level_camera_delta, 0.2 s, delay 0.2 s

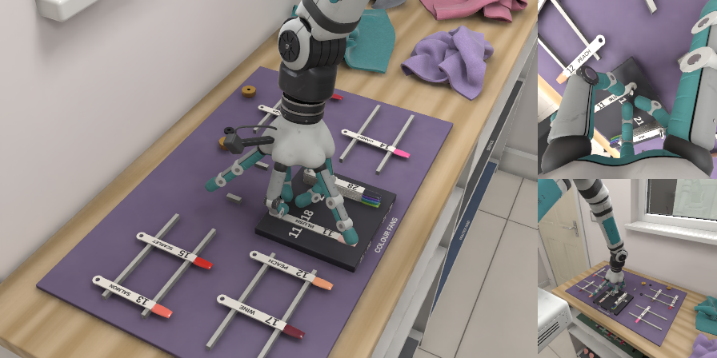R 32 670 684, -10 97 -21, 47 23 85, 23, tips 0 -19 133, 112 -36 130, 11 16 132, -12 16 132, -113 -37 129. Base. Camera 713, 0 67 74, 100 -1 0

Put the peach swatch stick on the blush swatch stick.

R480471462511502494500t500500500i501500499m500500500r500500500l501501500
